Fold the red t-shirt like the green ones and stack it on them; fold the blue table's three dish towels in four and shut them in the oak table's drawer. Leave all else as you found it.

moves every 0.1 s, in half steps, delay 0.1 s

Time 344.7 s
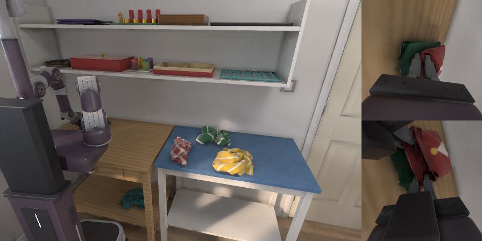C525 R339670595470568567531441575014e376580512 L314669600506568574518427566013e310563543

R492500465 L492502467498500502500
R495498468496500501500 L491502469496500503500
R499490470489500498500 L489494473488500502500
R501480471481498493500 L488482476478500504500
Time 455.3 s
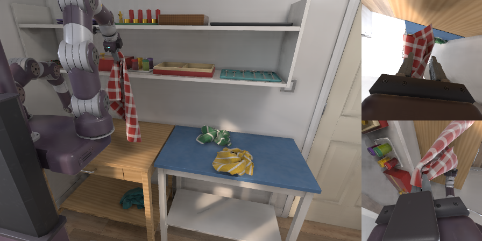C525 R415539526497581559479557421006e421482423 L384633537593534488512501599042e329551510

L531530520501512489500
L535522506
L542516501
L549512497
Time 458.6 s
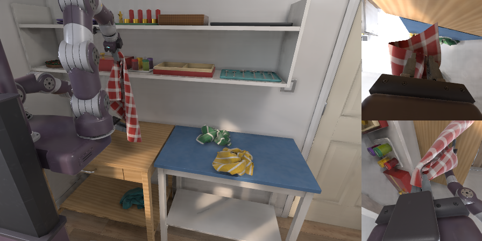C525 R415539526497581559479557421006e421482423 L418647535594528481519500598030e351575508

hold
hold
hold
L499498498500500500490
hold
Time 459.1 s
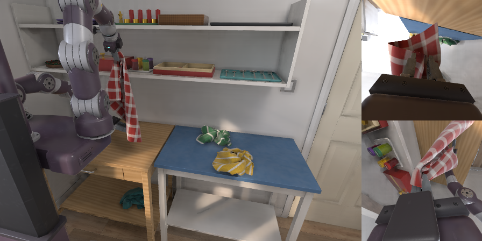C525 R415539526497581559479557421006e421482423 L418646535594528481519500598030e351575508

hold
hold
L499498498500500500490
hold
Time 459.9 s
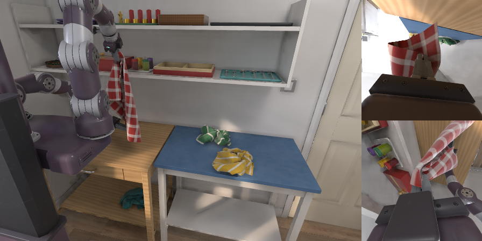C525 R415539526497581559479557421006e421482423 L418647535594528481519500598002e351575508

hold
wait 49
R499500498499504503500 L486486502509494503500
R501500497499508504500 L470476505519488507500
R501500496500510506500 L464474505523486507500
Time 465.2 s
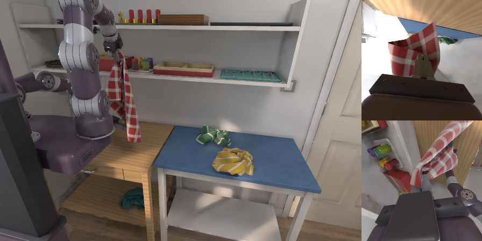C525 R415539526497581558477556421006e421482423 L416645536594530486516495599002e351572508

R501502496500510506500 L464474505523486507500
R503504497500510506500 L464472505522484510500
R505504496500510506500 L466472504522484510500
R505504496502508506500 L466472504524486509500
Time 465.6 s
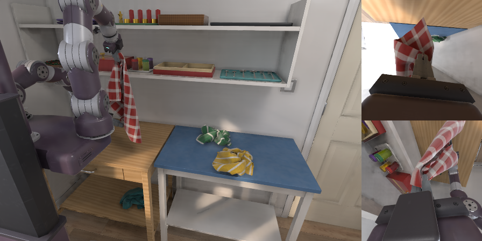C525 R416540526497581558468555422006e421482423 L408639537593537503505479598002e347558507

R505504496502508506500 L466472504524486509500
R507506496499510504500 L465472503522486510500
R508506493499510504500 L467470502522486510500
R509506495500510506500 L468470504522486510500
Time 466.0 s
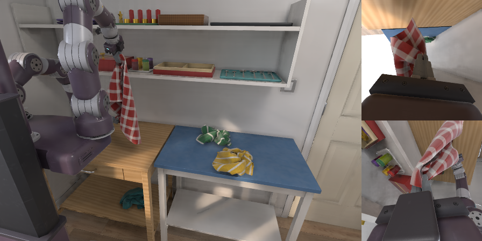C525 R417541526498581558461553425006e421482423 L401634538589542520496463593002e344547505

R509506495500510506500 L468470504522486510500
R509508495499510504500 L468470504522486510500
R509508495499510504500 L468470504521486512500
R509508495500514506500 L467470502519486515500
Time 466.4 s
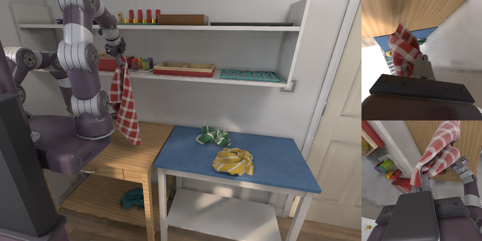C525 R419543525499581558454551428006e421482423 L393628539582544537490448585002e342537500

R510510493499516511500 L467468502516486518500
R513510489499518511500 L468468504515486521500
R517512488499520509500 L468468504515486521500
R519512488497520509500 L469468501515486521500
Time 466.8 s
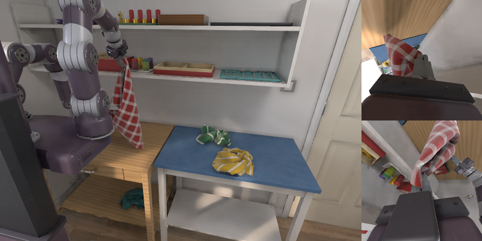C525 R422546524500582558441547434006e422482423 L386621540571549550490436576002e341528494

R521514485497518509500 L467466502515486521500
R522516485499518509500 L467466502513486523500
R522516483499520509500 L467466502513486523500
R524516482498520507500 L468464499513486523500
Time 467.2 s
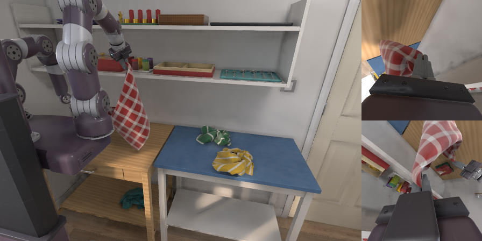C525 R427549521502583556429541442007e422482422 L378614540556554562494427568002e341519487

R524516482498520507500 L468464499513486523500
R524516482499520509500 L468464499511486522500
R524516484499520509500 L470462499511486522500
R524516484498520507500 L470458499512486524500
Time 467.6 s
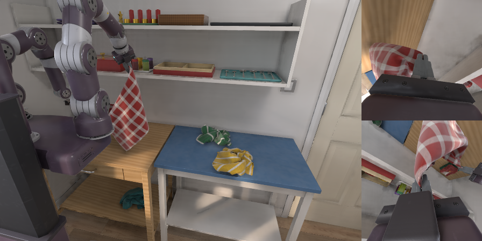C525 R431553518505584554420536451007e422482421 L372608540542556571499422562002e342511478

R522516483498520507500 L470458499510486524500
R522516483499520509500 L470458497498490520500
R522516485497520509500 L469456495484494517500
R521516485496520508500 L469452493478498515500
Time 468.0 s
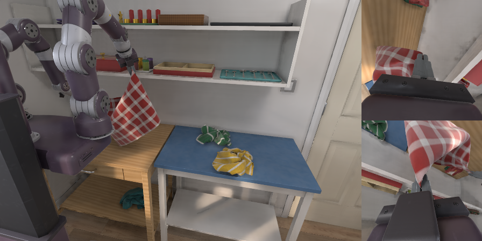C525 R437557515507585552411529465007e423483421 L365599540525560576508421561002e341503470

R521516485496522508500 L469450493477498513500
R521516485497522509500 L466450492477498513500
R521518485498520507500 L470450491477498513500
R515512487497514505500 L477460493482498510500
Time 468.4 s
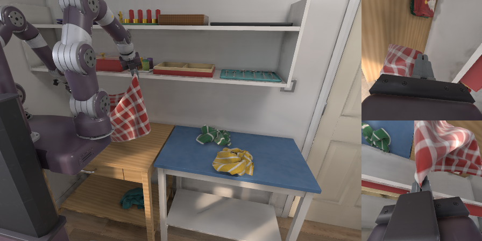C525 R442561512510587548405522479007e423483422 L358589538517575564515433573002e337493460

R510506491499510503500 L486472496489500505500
R508504493499508503500 L489478497491500505500
R506504494499506503500 L491482497493500504500
R506504494499506503500 L494486495492500502500
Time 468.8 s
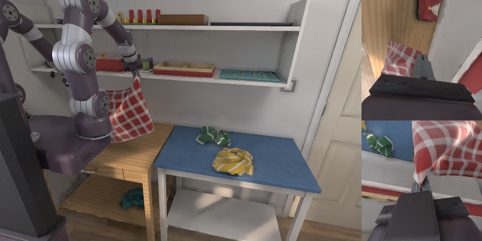C525 R444563511511588546403520486007e424483422 L355583537515581557517441579002e335488456

R506504494499506503500 L494486494492500502500
R508506493499510504500 L481474493490498507500
R515512489500516506500 L471458488484498509500
R521518485498520507500 L467446483478498511500
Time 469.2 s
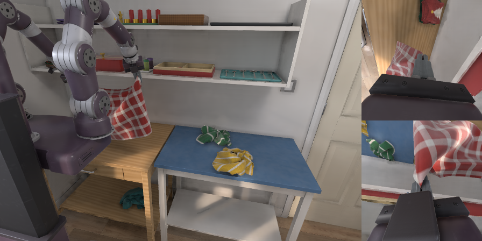C525 R446565510511589545402517492007e424483423 L353579535511585551519447583002e334487455

R522518483498522507500 L469442480474500510500
R519514486497518505500 L474452483480500508500
L487474492489500504500
R503502495 L495492497
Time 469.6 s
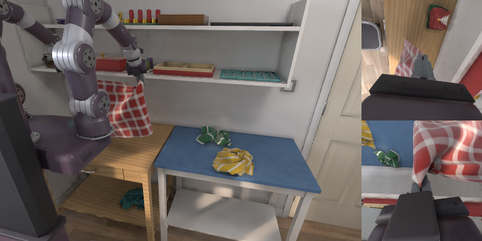C525 R450568507513590542401512505007e425484424 L347569532506592538522462590002e332484450

R499500498500500500500
R499498498
hold
hold
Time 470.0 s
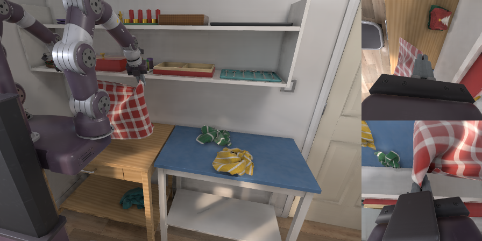C525 R450569507513590541401512505007e425484424 L347568532506593537522463590002e332484451

hold
hold
hold
hold
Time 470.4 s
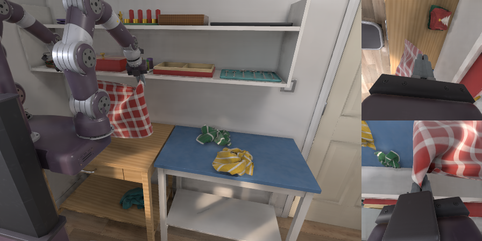C525 R450569507513590541401512505007e425484424 L347568532506593537522463590002e332484451

hold
hold
hold
hold
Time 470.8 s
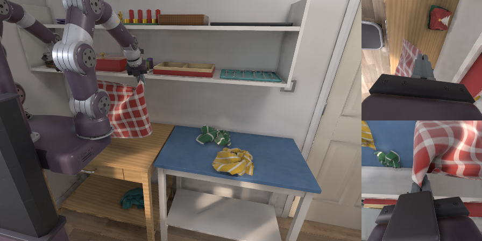C525 R450569507513590541401512505007e425484424 L347568532506593537522463590002e332484451

hold
hold
hold
hold
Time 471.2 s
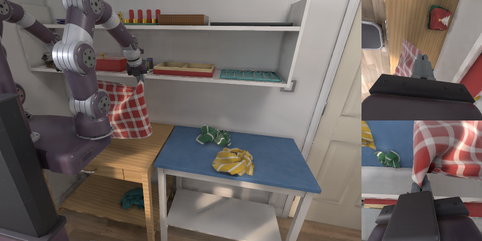C525 R450569507513590541401512505007e425484424 L347568532506593537522463590002e332484451

hold
hold
hold
hold
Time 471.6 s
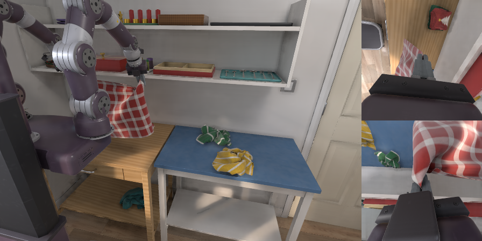C525 R450569507513590541401512505007e425484424 L347568532506593537522463590002e332484451

hold
hold
hold
hold
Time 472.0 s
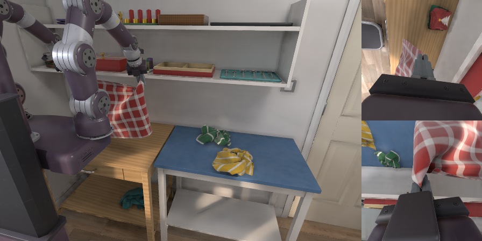C525 R450569507513590541401512505007e425484424 L347568532506593537522463590002e332484451

hold
hold
hold
hold
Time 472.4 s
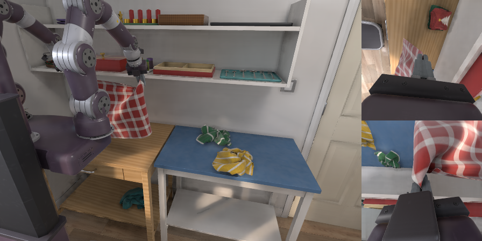C525 R450569507513590541401512505007e425484424 L347568532506593537522463590002e332484451

hold
hold
hold
hold
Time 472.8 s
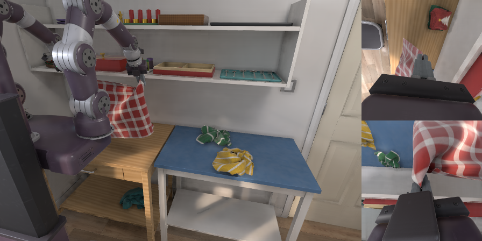C525 R450569507513590541401512505007e425484424 L347568532506593537522463590002e332484451

hold
R501506497e500506500 L499506498e500506500
R501520497e500520500 L499520498e500520500
R499534498e500536500 L499534498e500536500
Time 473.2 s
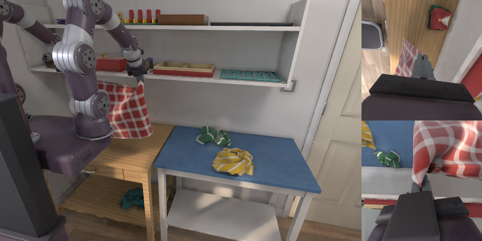C525 R450570507513590542401512505007e425484424 L347570532506593537522463590002e332484451

R499546498e501544502 L499546498e501544502
R499552498e501544504 L499550498e501544504
R499548498e501542502 L499548498e501542502
R499538498e499542498 L499540498e500542500
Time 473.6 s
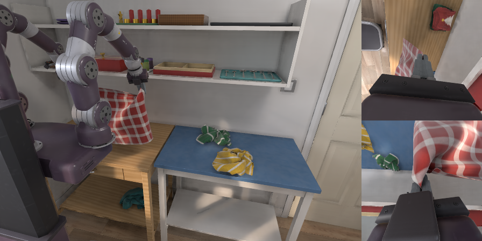C525 R450581507513590541401512505007e425493425 L347580532506593537522463590002e333493451

R501538497e499542498 L499538496e499542498
R501536496e499542498 L499536496e499542498
R499528496e498540494 L499528498e498540494
R499512498e498524494 L499512498e499526496
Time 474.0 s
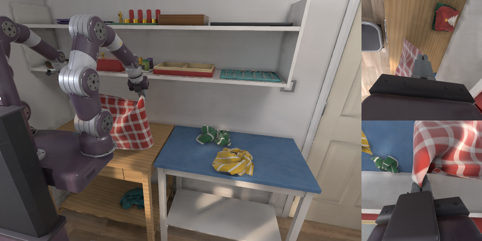C525 R450589507513590541401512505007e425502425 L347589532506593537522463590002e333502451

hold
L499498498
hold
hold
hold
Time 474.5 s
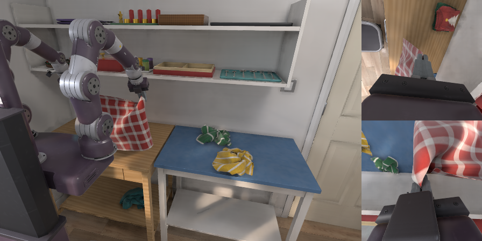C525 R450590507513590542401512505007e425505424 L347590532506593537522463590002e332505451

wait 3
R502516508498500501500 L499516509
R505532517494500502500 L498532520
R508534525494502502500 L500536525
R508526525496502501500 L504528526
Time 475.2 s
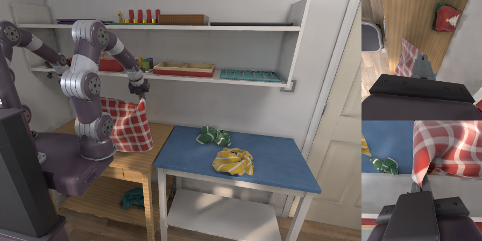C525 R451593509512591540401511505007e426506428 L347593534506593537522463590002e333506454

R507520523498500501500 L505520524
R507518521498500501500 L505516522
R507518521498500501500 L505518522
R508518525498500501500 L506520525
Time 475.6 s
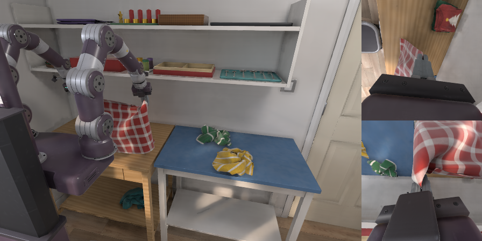C525 R452598514511592537401510505007e429508436 L348598539506593537522463590002e334508461

R508520527 L506522527
R507524529 L506524527502502499500
R507526529 L506526527
R509526529 L507528529502500499500
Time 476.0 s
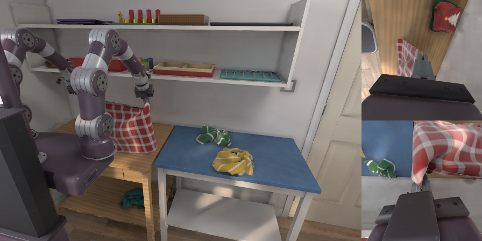C525 R454604521511593535401509505007e431512444 L349604546506593537522463590002e336512469

R510526531 L508528531
R510528531 L508528531504500499500
R508530531 L508530531
R508530533 L508530531
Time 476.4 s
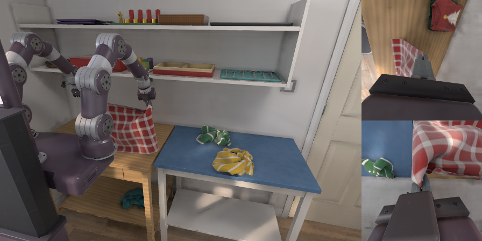C525 R455610528511593535401510505007e433516452 L351610553507592538522462590002e337517477

R510530532 L506530534504500499500
R510530532 L506530534
R510528532 L508528531
R508528533502500499500 L508528531
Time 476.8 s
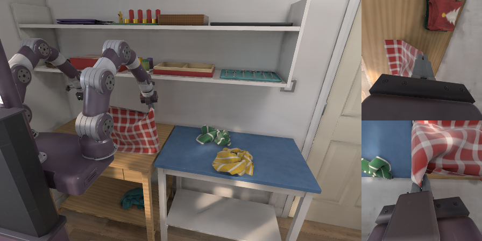C525 R457617536511593535401509505007e435522460 L353617561507592539522461589002e339523484

R508528531504500499500 L508530531504500499500
R510528531506500498500 L508530531506500498500
R510528531506500498500 L508528531506500498500
R510528531506500498500 L507528529506500500500
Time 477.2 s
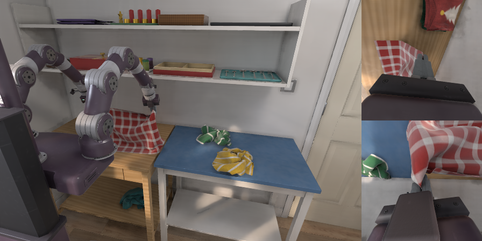C525 R459624543511592537401510505007e437529467 L355624568508591540522459589002e340529491

R510528531506500498500 L508528531506500500500
R510528531506500498500 L508528531506500498500
R510528532506500498500 L508528531506500498500
R508528533506500498500 L508530531506500498500
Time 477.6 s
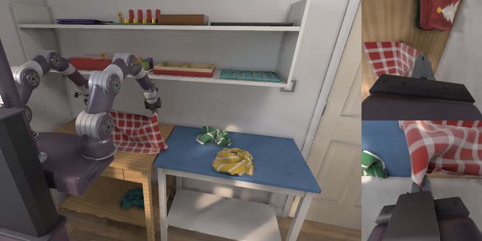C525 R461631550511591540401510505007e439536473 L356631575508590543522456587002e341537497

R508528531506500498500 L508530531506500498500
R510528531506500498500 L507530529506500498500
R510526531508500498500 L507528529508500498500
R510528532 L508528531
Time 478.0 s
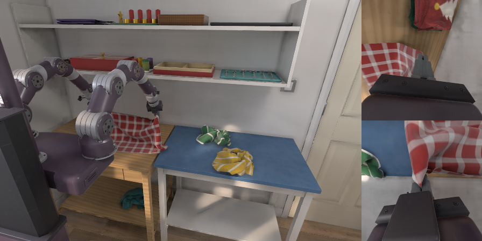C525 R462638558512590543401511505007e440544478 L358638583509588546521453586002e342545502

R510528532506502498500 L508528531506500500500
R510528532506502498500 L508528531506500500500
R510528531508500498500 L508528531506500498500
R508526527 L507526529506500498500
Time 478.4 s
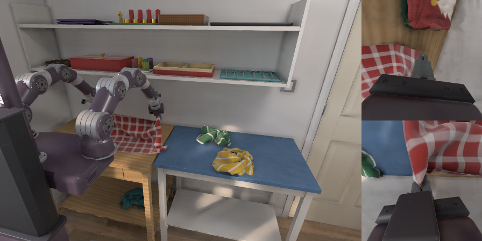C525 R464645565513588546401511506007e441554483 L360645590509586550521450584002e344554506

R505514517 L503516518
hold
hold
R501496496
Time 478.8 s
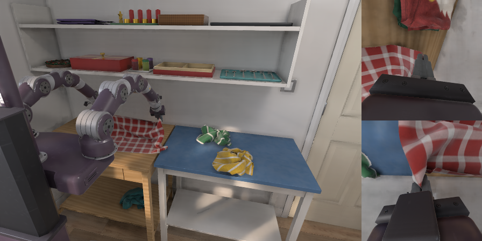C525 R465649569513587548401511506007e442560485 L361649595510585551521448583002e344560509

hold
hold
R504512511510500497500 L502510512508500498500
R507522523517500495500 L505524522516500497500
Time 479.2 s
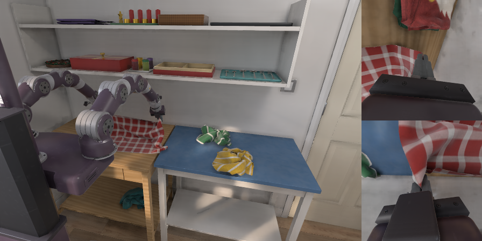C525 R465649569513587548401512506007e442560485 L361649594510585552521447583002e344560509

R506528527519500494500 L506532525520500496500
R506528527519500494500 L507528529520500496500
R508530527519500494500 L506528527520500496500
R508526525517500495500 L506524525520500496500
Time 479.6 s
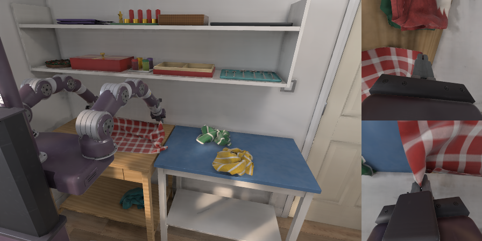C525 R467655575516580558401514507007e442567486 L362655600512578561519438576002e344568510

R505514515511502496500 L502514514
L501502504
R501498496501500497500
L499496496502500499500
